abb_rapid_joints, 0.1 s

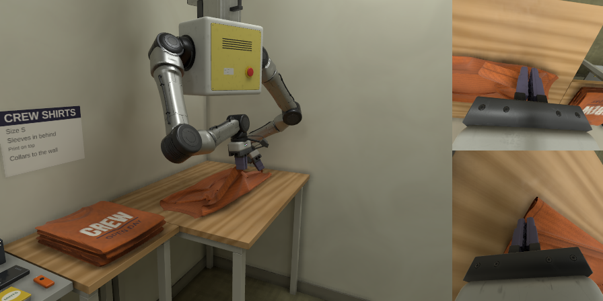R joints -12 48 -28 92 40 -96 -43, 173 -451 821, -55 -21 -81, -78 46 41, 3. L joints -37 18 -82 126 -27 -99 90, -119 -3 971, -11 -4 -99, -27 96 -1, 5. Torso joints 550. Base. Camera -979 863 1302, 72 -66 -21, -67 -74 1
T_ROB_R: MoveAbsJ [-12.0,47.5,-27.8,91.6,39.7,-96.1,-42.9], vmax, fine, tool0;
T_ROB_R: g_MoveTo 3.0;
T_ROB_L: MoveAbsJ [-36.6,18.1,-81.7,125.6,-27.5,-99.3,90.5], vmax, fine, tool0;
T_ROB_L: g_MoveTo 4.6;
Set_torso [550.4];
Set_base [0.0,0.0,0.0];

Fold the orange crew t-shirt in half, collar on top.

T_ROB_R: MoveAbsJ [-17.9,51.2,-24.6,97.9,41.0,-92.3,-40.9], vmax, fine, tool0;
T_ROB_R: g_MoveTo 4.4;
T_ROB_L: MoveAbsJ [-38.0,17.2,-83.7,122.6,-30.9,-98.2,91.9], vmax, fine, tool0;
T_ROB_L: g_MoveTo 4.4;
Set_base [0.0,0.3,0.0];
